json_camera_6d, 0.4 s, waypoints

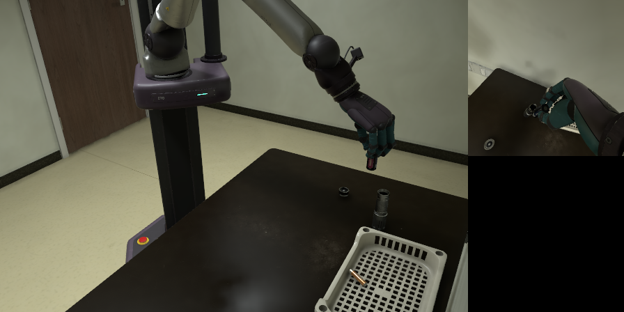R 308 -20 885, 18 80 57, 73 28 -62, 14, tips 15 31 124, 21 59 125, 4 61 125, -12 54 122, -28 56 110. Camera 626, -4 -88 -48
{"arm": {"position": [0.308, -0.020, 0.885], "rotation": [0.655, -0.531, 0.537, 0.734, 0.282, -0.618], "gripper": 0.014, "thumb": [0.015, 0.031, 0.124], "index": [0.021, 0.059, 0.125], "middle": [0.004, 0.061, 0.125], "ring": [-0.012, 0.054, 0.122], "little": [-0.028, 0.056, 0.110]}}

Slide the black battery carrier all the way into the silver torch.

{"arm": {"position": [0.318, -0.019, 0.850], "rotation": [0.658, -0.561, 0.502, 0.724, 0.287, -0.627], "gripper": 0.000, "thumb": [0.016, 0.041, 0.121], "index": [0.021, 0.053, 0.123], "middle": [0.004, 0.057, 0.124], "ring": [-0.012, 0.055, 0.122], "little": [-0.028, 0.056, 0.110]}}
